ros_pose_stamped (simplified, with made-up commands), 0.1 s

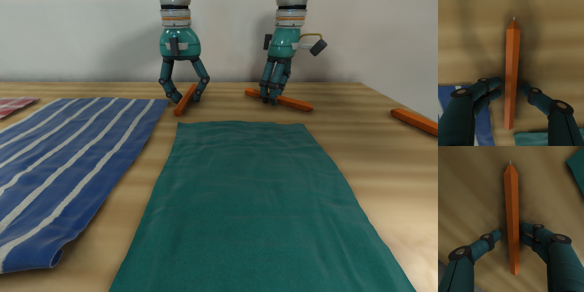R 629 -143 797, 0 0 -100, -79 61 0, 32, tips 0 -25 146, 12 24 147, -12 24 147. L 625 84 797, 1 -2 -100, -12 -99 2, 32, tips 0 25 145, 12 -24 147, -12 -24 147. Base. Head 0 38. Camera 187 0 973, 79 0 -61, 0 -100 0
right_pose: {position: {x: 0.6286, y: -0.1427, z: 0.7967}, orientation: {x: 0.441, y: -0.898, z: -0.001, w: 0.001}}
right_gripper: {position: 0.0324}
right_thumb: {thumb_x: 0.0000, thumb_y: -0.0254, thumb_z: 0.1456}
right_index: {index_x: 0.0115, index_y: 0.0241, index_z: 0.1467}
right_middle: {middle_x: -0.0115, middle_y: 0.0242, middle_z: 0.1467}
left_pose: {position: {x: 0.6253, y: 0.0838, z: 0.7972}, orientation: {x: 0.998, y: -0.059, z: 0.003, w: 0.008}}
left_gripper: {position: 0.0322}
left_thumb: {thumb_x: 0.0000, thumb_y: 0.0251, thumb_z: 0.1454}
left_index: {index_x: 0.0115, index_y: -0.0241, index_z: 0.1467}
left_middle: {middle_x: -0.0115, middle_y: -0.0241, middle_z: 0.1466}
base: {forward: 0.0000, left: 0.0000, turn_left: 0.000}
head: {pan: 0.001, tilt: 0.661}

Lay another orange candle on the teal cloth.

right_pose: {position: {x: 0.6285, y: -0.1427, z: 0.7906}, orientation: {x: 0.441, y: -0.898, z: -0.002, w: 0.002}}
right_gripper: {position: 0.0260}
right_thumb: {thumb_x: 0.0000, thumb_y: -0.0204, thumb_z: 0.1456}
right_index: {index_x: 0.0115, index_y: 0.0192, index_z: 0.1465}
right_middle: {middle_x: -0.0115, middle_y: 0.0192, middle_z: 0.1467}
left_pose: {position: {x: 0.6262, y: 0.0837, z: 0.7954}, orientation: {x: 0.998, y: -0.059, z: 0.003, w: 0.009}}
left_gripper: {position: 0.0254}
left_thumb: {thumb_x: 0.0000, thumb_y: 0.0202, thumb_z: 0.1454}
left_index: {index_x: 0.0115, index_y: -0.0191, index_z: 0.1467}
left_middle: {middle_x: -0.0115, middle_y: -0.0191, middle_z: 0.1466}
base: {forward: -0.0002, left: 0.0001, turn_left: 0.000}
